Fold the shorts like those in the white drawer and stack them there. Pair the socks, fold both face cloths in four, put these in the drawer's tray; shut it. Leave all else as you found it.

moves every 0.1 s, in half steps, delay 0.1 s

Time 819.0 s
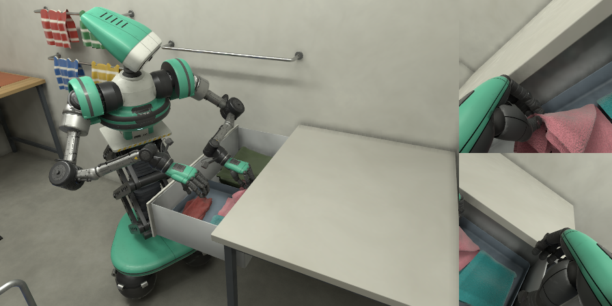C529 R467677507530595504590473467060t515510625i521584626m504584625r488585621l472586609e350664515 L513706548532593484416536541000t512455622i521443626m503443626r487451622l472449609e499661648

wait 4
L500498500
hold
hold
L498500500500500502500
L495502503
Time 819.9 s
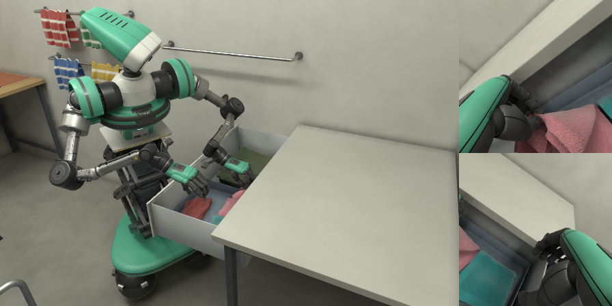C529 R467677507530595504590473467060t515510625i521584626m504584625r488585621l472586609e350664515 L513706548532593484416536541000t512455622i521443626m503443626r487451622l472449609e499661648

L493504504503500504500
L489508506503500504500
L489508506501500504500
L487510507501500506500
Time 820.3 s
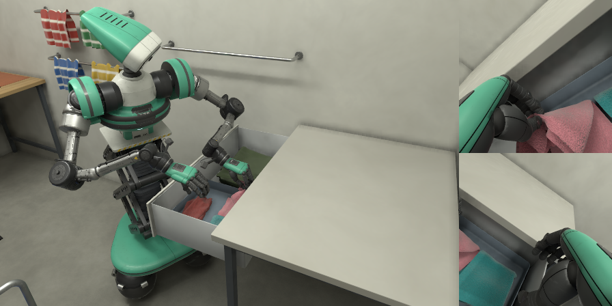C529 R467677507530595504590473467060t515510625i521584626m504584625r488585621l472586609e350664515 L512708549530594486415533542000t512455622i521443626m503443626r487451622l472449609e499661649

L489508504503500505500
L489508504503500505500
L489508504503500505500
L489510506503500505500
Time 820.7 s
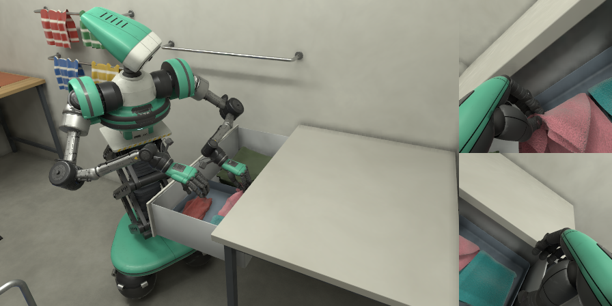C529 R467677507530595504590473467060t515510625i521584626m504584625r488585621l472586609e350664515 L509710550526596487414529542000t512455622i521443626m503443626r487451622l472449609e499661649

L489510506503500505500
L491510506
L491510504501500504500
L491512504503500505500
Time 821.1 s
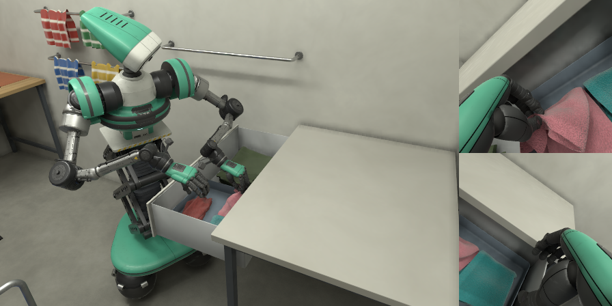C529 R467677507530595504590473467060t515510625i521584626m504584625r488585621l472586609e350664515 L507712551522597489413525543000t512455622i521443626m503443626r487451622l472449609e498662650

L491512504503498505500
L491512506503498505500
L491512506503500505500e504496499
L493512504503500505500
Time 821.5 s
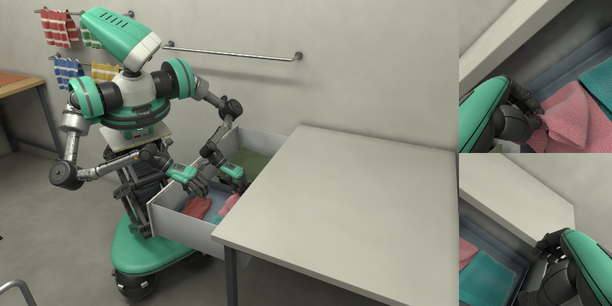C529 R467677507530595504590473467060t515510625i521584626m504584625r488585621l472586609e350664515 L504715552518598491412520543000t512455622i521443626m503443626r487451622l472449609e498662649

L495510503501500506500
L495508503
L496504503500500502500
hold
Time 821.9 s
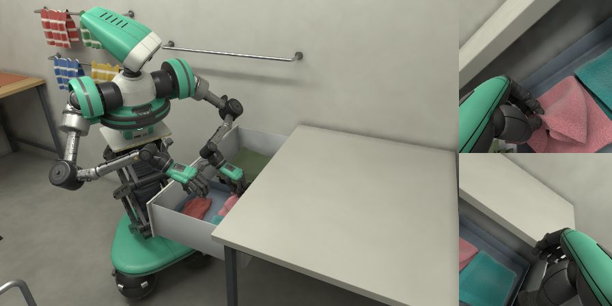C529 R467677507530595504590473467060t515510625i521584626m504584625r488585621l472586609e350664515 L503717553516598492412517543000t512455622i521443626m503443626r487451622l472449609e498662649

hold
L500500500
L498502500
L496504501502500502500
L495506503
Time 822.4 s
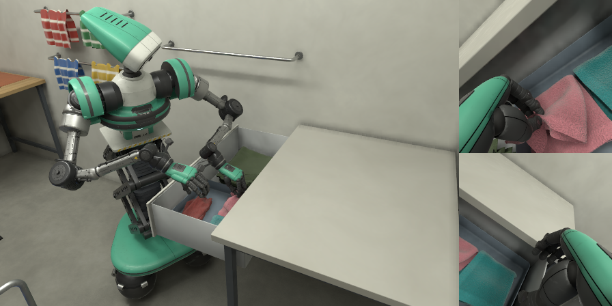C529 R467677507530595504590473467060t515510625i521584626m504584625r488585621l472586609e350664515 L503718553515599492411517543000t512455622i521443626m503443626r487451622l472449609e497662649

L495506503500500502500
L495508503501500504500
L495508503503500504500
L495510503
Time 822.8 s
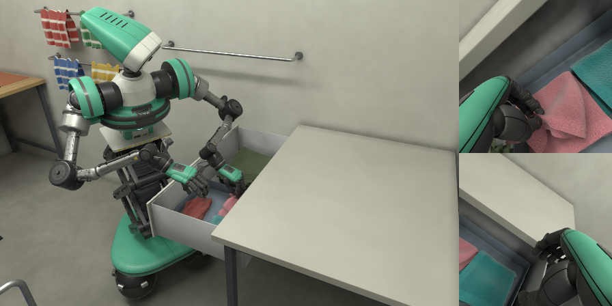C529 R467677507530595504590473467060t515510625i521584626m504584625r488585621l472586609e350664515 L502719554513599494411514543000t512455622i521443626m503443626r487451622l472449609e497663649

L493510504500500502500
L495506503501502504500
L494504501
L498502500
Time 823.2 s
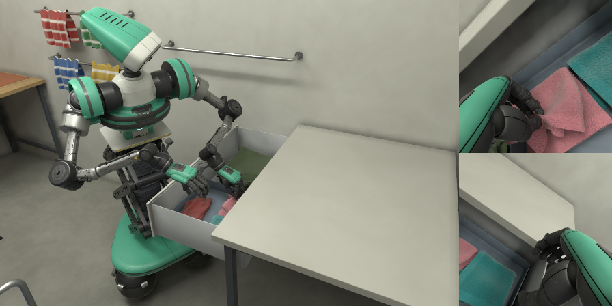C529 R467677507530595504590473467060t515510625i521584626m504584625r488585621l472586609e350664515 L501721554511599495411512544000t512455623i521443626m503443626r487451622l472449609e497663650

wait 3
L498500500
L496502499500498502500
L495506497
L495508497502500502500
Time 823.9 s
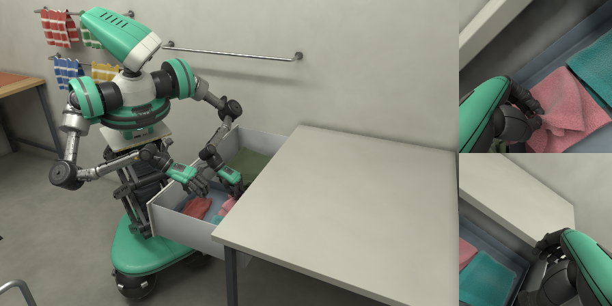C529 R467677507530595504590473467060t515510625i521584626m504584625r488585621l472586609e350664515 L500722554510599495411512544000t512455623i521443626m503443626r487451622l472449609e496664649

L493508497502500502500
L493506497500500502500
L495506497500500502500
L496504499500500502500
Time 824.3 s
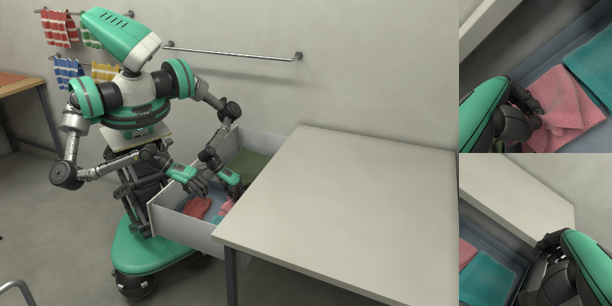C529 R467677507530595504590473467060t515510625i521584626m504584625r488585621l472586609e350664515 L499723554509599496411510544000t512455623i521443626m503443626r487451622l472449609e496665648

hold
L498500500
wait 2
Lt505483492i499516494m502508497
Lt504492497i500510496m501505498r500497500l500497500
Lt503504501i500503498m501501499r500493500l500494500
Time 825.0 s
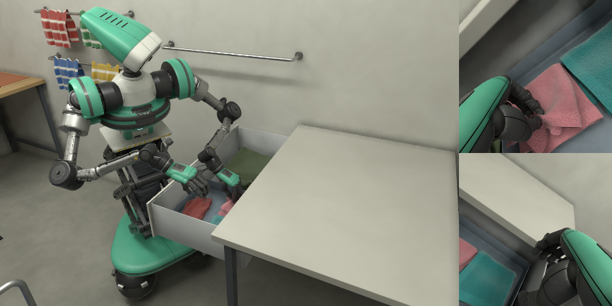C529 R467677507530595504590473467060t515510625i521584626m504584625r488585621l472586609e350664515 L498724553508600496411509544000t512455623i521443626m503443626r487451622l472449609e495665648

Lt502508502i500500499m501500499r500492500l501494500
Lt502508502l500495500
Lt502505501l500497500
Lt502506500i499498499m500498499r500497500l500496500
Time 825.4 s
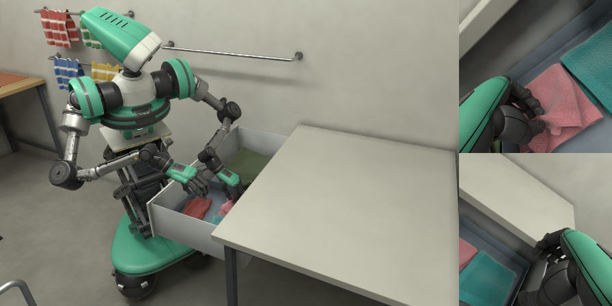C529 R467677507530595504590473467060t515510625i521584626m504584625r488585621l472586609e350664515 L498724553508600496411509544006t514463625i521443626m504443625r487443622l473442609e495665648

Lt501503500i500498500m500498500
Lt500501500
Lt499499500
Lt499501500i500497500m500497500r500497500l500497500
hold
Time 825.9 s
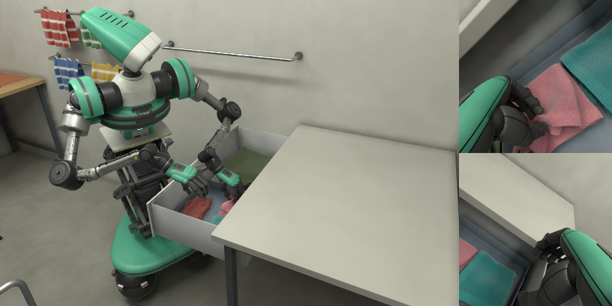C529 R467677507530595504590473467060t515510625i521584626m504584625r488585621l472586609e350664515 L498724553508600496411509544011t515467625i521441626m504441625r487440622l473439609e495665648

Li500498500
hold
Lt500503500i500497500m500497500r500498500l499497500
hold
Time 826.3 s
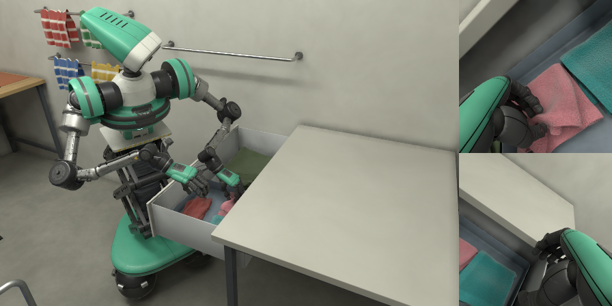C529 R467677507530595504590473467060t515510625i521584626m504584625r488585621l472586609e350664515 L498724553508600496411509544015t515468625i521438625m504438625r487437622l473436609e495665648

Li500498500l500498500
hold
Lt500503500i500498500m500497500r500497500l500497500
hold
Li500498500
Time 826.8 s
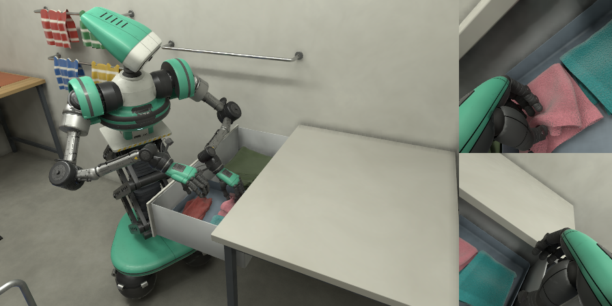C529 R467677507530595504590473467060t515510625i521584626m504584625r488585621l472586609e350664515 L498724553508600496411509544023t515472625i521435625m504434625r487434622l473432609e495665648

hold
Lt500502500i500497500m500498500r500497500l500498500
hold
hold
hold
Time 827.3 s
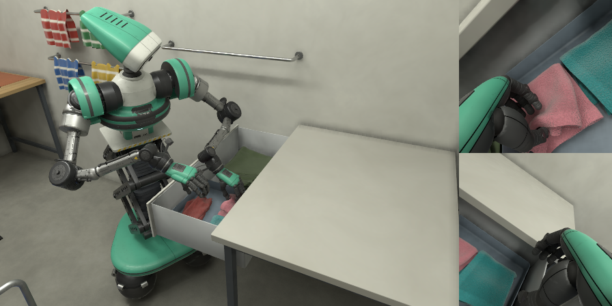C529 R467677507530595504590473467060t515510625i521584626m504584625r488585621l472586609e350664515 L498724553508600496411509544029t514475625i521431625m504431625r487430622l473429609e495665648

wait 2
L500494500t501504500i500497500m500497500r500497500l500496500
L500488500t501502500i500498500m500498500r500498500l500498500
L500480502t500507500i500493500m500493500r500493500l500493500
L502476502500500502500t500506500
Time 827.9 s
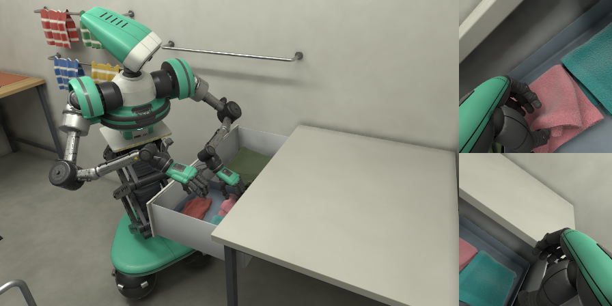C529 R467677507530595504590473467060t515510625i521584626m504584625r488585621l472586609e350664515 L498722553508600496411509544034t515477625i521429625m504429625r487428622l473426609e496665648

L503476504500500500500
L505476505
L505476505500500498500
L505476505500500498500
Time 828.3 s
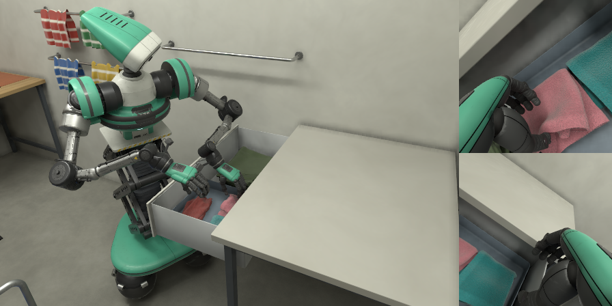C529 R467677507530595504590473467060t515510625i521584626m504584625r488585621l472586609e350664515 L499717554508600496411509544044t515483625i521423625m504423625r487423622l473421610e497663649

L508478507500500498500
L510478508500500498500
L510478510497500496500
L510478510
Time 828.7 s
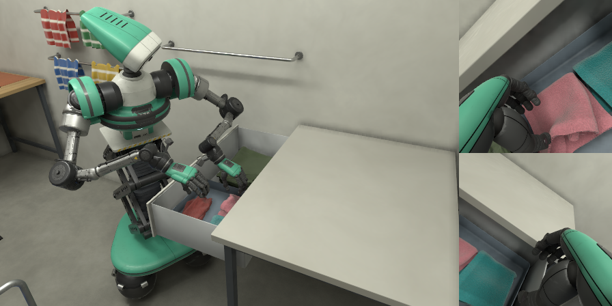C529 R467677507530595504590473467060t515510625i521584626m504584625r488585621l472586609e350664515 L501713556510599495411511544045t515483625i521423625m504423625r487422622l473421610e498661651

L512480510500500498500
L513480512500500498500e512480510
L512484510e512480510
L510488508
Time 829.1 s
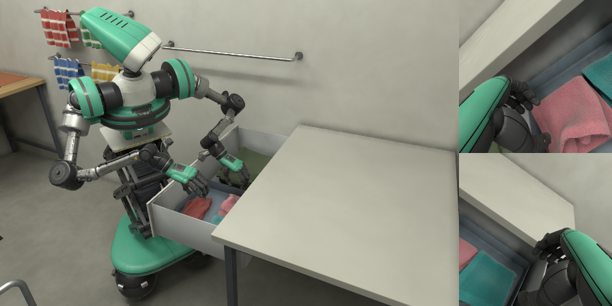C529 R467678507530595504590473467060t515510625i521584626m504584625r488585621l472586609e350664514 L503708558512599494411513544045t515483625i521423625m504423625r487422622l473421610e500657653

L505492503
hold
hold
L494500493499502496500t500502500i500498500m500498500r500499499l500498500
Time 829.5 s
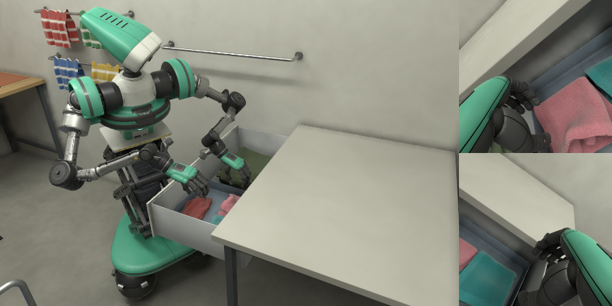C529 R467677507530595504590473467060t515510625i521584626m504584625r488585621l472586609e350664514 L504707558512599494411513544045t515483625i521423625m504423625r487422622l473421610e501656654

L487502484497504495500
L479506478497506495500t500505500i500495500m500495500r500495500l500495500
L474508475494508493500t500502500i500498500m500498500r500498500l500498500
L474512475494508491500t500506500i500494500m500494500r500494500l500496500
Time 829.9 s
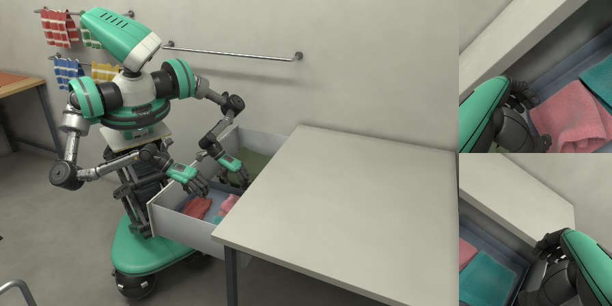C529 R467677507530595504590473467060t515510625i521584626m504584625r488585621l472586609e350664514 L501708555515598492413517546051t515486625i521420626m504420625r487419622l473417610e500658652

L477514476494508491500t500502500i500498500m500498500r500498500l500498500
L479516476496508491500t500507500i500493500m500493500r500493500l500493499
L481516479496510491500t500502500i500498500m500498500r500498500l500498500
L486518482494510491500t500507500i500494500m500493500r500493500l501497500
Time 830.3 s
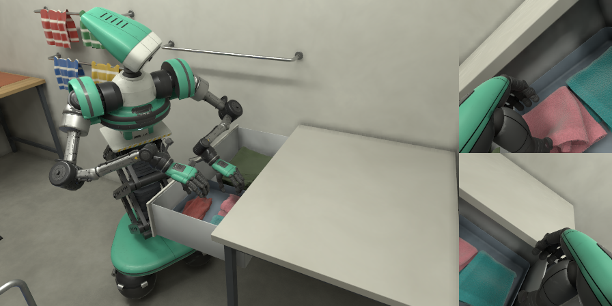C529 R467677507530595504590473467060t515510625i521584626m504584625r488585621l472586609e350664514 L497711549521597487418525551062t515491625i521414626m504414625r487414622l472411609e497663649

L487520486494508493500t500503500i500498500m500497500r500497500l500499500
L489520488494508493500t500508500i500493500m500493500r500492500l500493498
L492520489494508493500m500495500
L494524493
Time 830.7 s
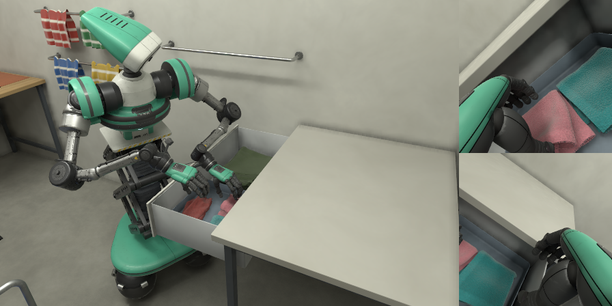C529 R467677507530595504590473467060t515510625i521584626m504584625r488585621l472586609e350664514 L494716546526595481423532555077t515499625i521407626m504407625r487406622l473407608e495666648

L497526495e496504493
L499530494
L501530494
L500528498
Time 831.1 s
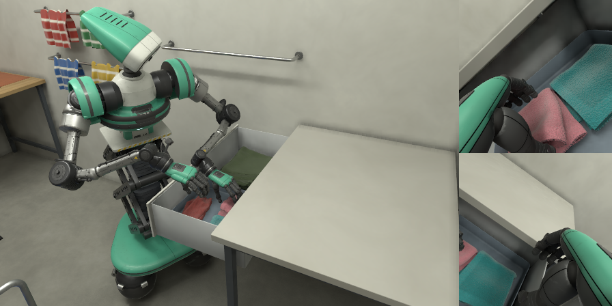C529 R467677507530595504590473467060t515510625i521584626m504584625r488585621l472586609e350664515 L494721545527594481424533556080t515501625i521406626m504406625r487405622l473406607e494667646

L500520500
L500510500
hold
hold
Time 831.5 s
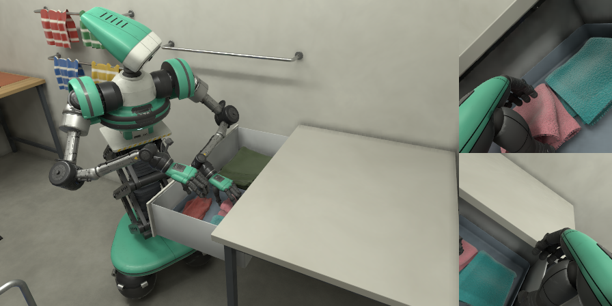C529 R467677507530595504590473467060t515510625i521584626m504584625r488585621l472586609e350664515 L494725544527594481424533556080t515501625i521406626m504406625r487405622l473406607e492669646

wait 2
L504500497
L507500496
L511500494
L513500493
L511502494
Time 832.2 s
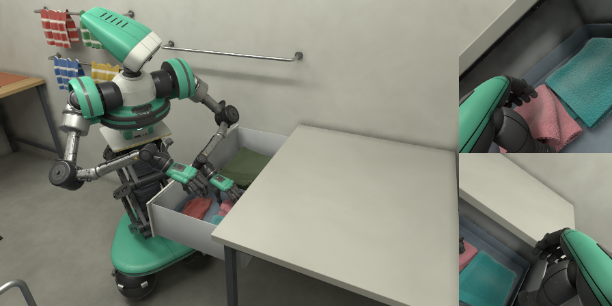C529 R467677507530595504590473467060t515510625i521584626m504584625r488585621l472586609e350664515 L496725543527594481424533556080t515501625i521406626m504406625r487405622l473406607e493669645

L509502494
L509500492
L507500492
L505500495
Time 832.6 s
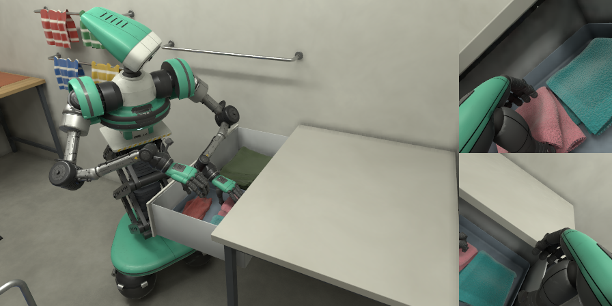C529 R467677507530595504590473467060t515510625i521584626m504584625r488585621l472586609e350664515 L497726542527594481424533555080t515501625i521406626m504406625r487405622l473406607e493669644

L503500495
L503500493
L501500494
L498498492
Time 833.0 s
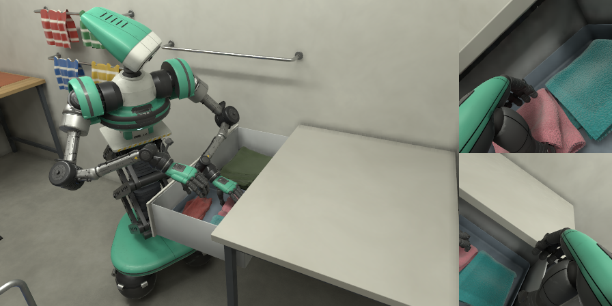C529 R467677507530595504590473467060t515510625i521584626m504584625r488585621l472586609e350664515 L498726541527594481424533556080t515501625i521406626m504406625r487405622l473406607e493669643

L496498489
L494498489
L494500489
L496500491
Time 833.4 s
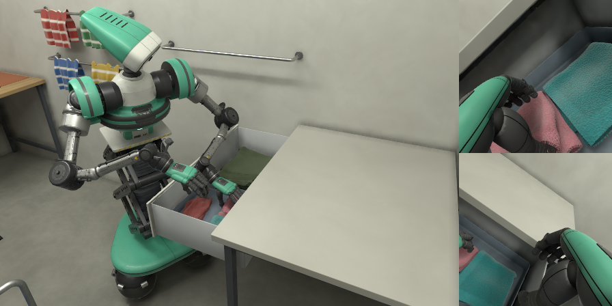C529 R467677507530595504590473467060t515510625i521584626m504584625r488585621l472586609e350664515 L497726539526595481424533556080t515501625i521406626m504406625r487405622l473406607e492670642

L496500491
L496498493
L497498495
L497500496
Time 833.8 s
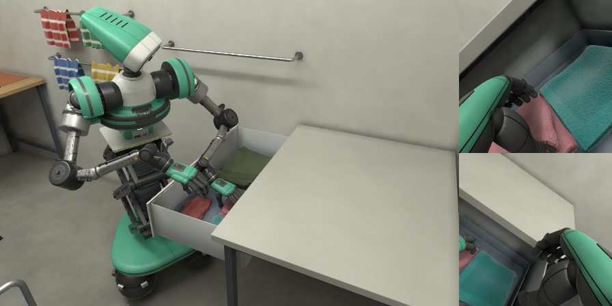C529 R467677507530595504590473467060t515510625i521584626m504584625r488585621l472586609e350664515 L497726537527594481424533555080t514501625i521406626m504406625r487405622l473406607e491671640

hold
hold
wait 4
L500498500500502500500
L500496498
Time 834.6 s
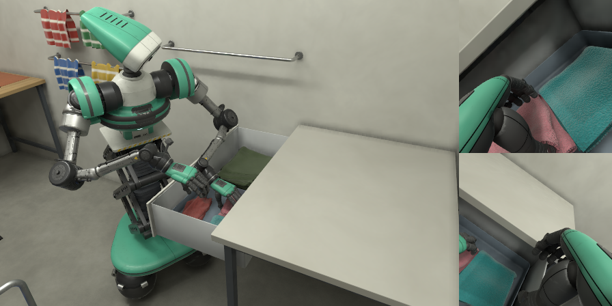C529 R467677507530595504590473467060t515510625i521584626m504584625r488585621l472586609e350664515 L496726536527594481424533555080t514501625i521406626m504406625r487405622l473406607e491671639

L497494496
L497492496
L497494495
L497496495
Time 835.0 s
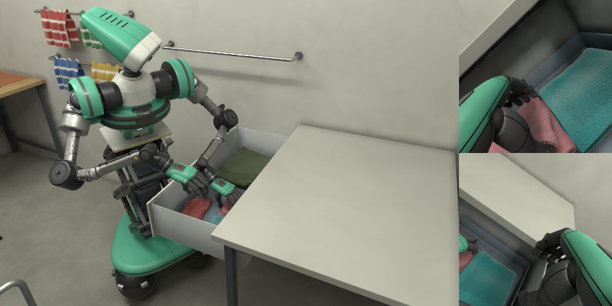C529 R467677507530595504590473467060t515510625i521584626m504584625r488585621l472586609e350664515 L496725536526594481424533556080t514501625i521406626m504406625r487405622l473406607e491671639

L497498495e504498491
L496498493
L496498493
L494500493500500502500
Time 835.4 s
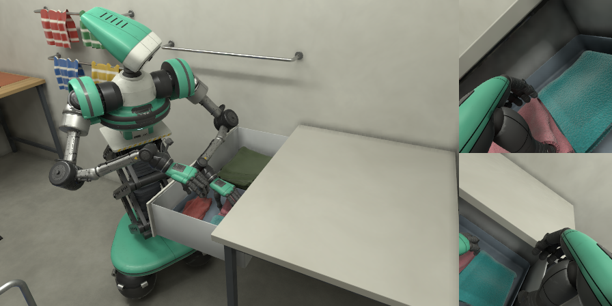C529 R467678507530595504590473467060t515510625i521584626m504584625r488585621l472586609e350664515 L495724534526594481424533556080t514501625i521406626m504406625r487405622l473406607e491671638

L496500493
L496498493
L497498495
L497500495
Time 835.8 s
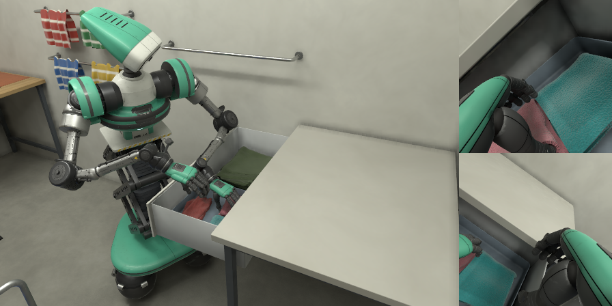C529 R467677507530595504590473467060t515510625i521584626m504584625r488585621l472586609e350664514 L494724533526595481424532556080t514501625i521406626m504406625r487405622l473406607e491672636

hold
hold
L500498500
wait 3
L494500501
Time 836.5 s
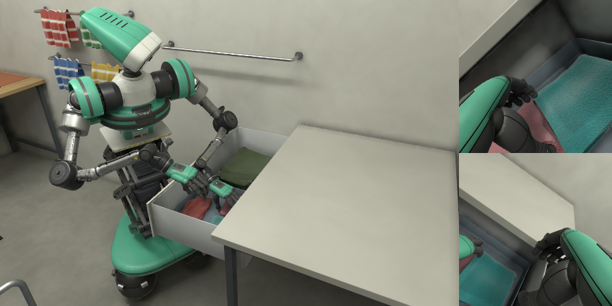C529 R467677507530595504590473467060t515510625i521584626m504584625r488585621l472586609e350664514 L494724532526595481424532556080t514501625i521406626m504406625r487405622l473406607e490672635

L490502502
L484504503500500498500
L482502504500498498500
L481500508502496502500
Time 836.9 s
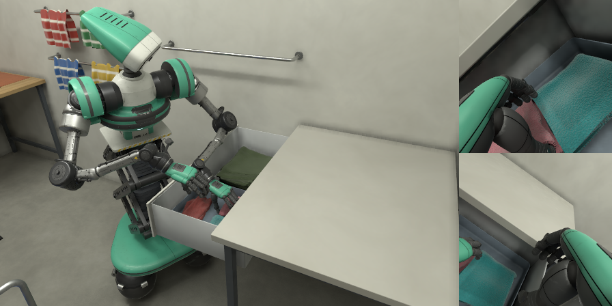C529 R467677507530595504590473467060t515510625i521584626m504584625r488585621l472586609e350664514 L492725532526594481424533556080t515501625i521406626m504406625r487405622l473406607e490673635

L484500512503494505500
L486500511503492505500
L488498513503490505500
L493494514503494504500
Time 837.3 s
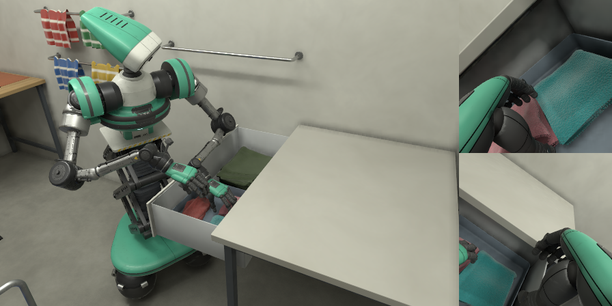C529 R467677507530595504590473467060t515510625i521584626m504584625r488585621l472586609e350664514 L488725535524596484419529552080t515501625i521406626m504406625r487405622l473406607e487674635

L497494515
L500492518
L502490518
L504488518
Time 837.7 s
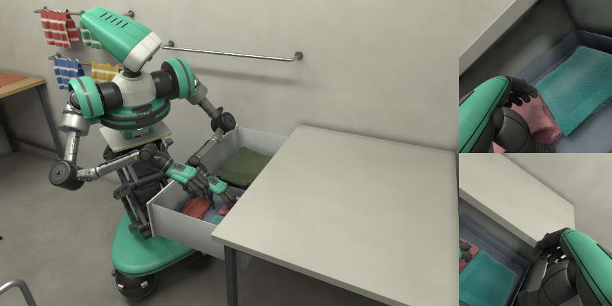C529 R467677507530595504590473467060t515510625i521584626m504584625r488585621l472586609e350664514 L488723538523596485419528552080t515501625i521406626m504406625r487405622l473406607e488674637

L506490517
L508492519
L508494517
L508494517
